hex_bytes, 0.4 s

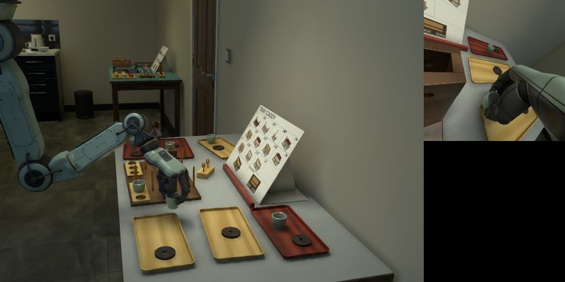R -114 569 1175, 1 100 -1, 87 -1 -49, 36, tips 20 27 149, 30 82 150, 8 83 150, -14 52 68. Base. Camera 648, 1 31 95, 100 -2 0

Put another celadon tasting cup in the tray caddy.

9072A87D3800800800D0A7F4808800800800800800800800800800800800800800
